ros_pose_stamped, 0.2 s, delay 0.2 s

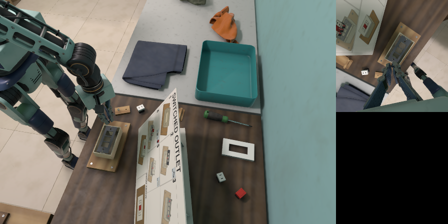R 497 -159 925, 0 0 -100, -63 -78 0, 7. Base. Camera 823 -512 1601, -15 53 -83, 97 26 -1
pose: {position: {x: 0.4970, y: -0.1585, z: 0.9245}, orientation: {x: -0.943, y: 0.333, z: 0.000, w: 0.001}}
gripper: {position: 0.0073}
base: {forward: 0.0000, left: 0.0000, turn_left: 0.000}

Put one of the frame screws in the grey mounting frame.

pose: {position: {x: 0.4967, y: -0.1682, z: 0.9045}, orientation: {x: -0.969, y: 0.246, z: 0.000, w: -0.002}}
gripper: {position: 0.0000}
